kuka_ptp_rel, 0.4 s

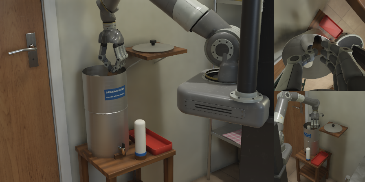R joints -10 50 -44 80 12 78 109, 659 -198 904, -4 -1 -100, -98 -17 4, 7, tips 0 -16 176, 30 14 178, 0 14 178, -30 13 178. Torso joints 707. Base. Camera -351 1169 1356, 51 -80 -32, -84 -53 -3

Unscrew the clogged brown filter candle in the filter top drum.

PTP_REL {A1 1.62, A2 0.46, A3 2.89, A4 0.07, A5 -0.48, A6 -2.41, A7 -7.21}
GRIP(6.8)
SET_base({forward 0.1, left 0.0, turn_left 0.04})
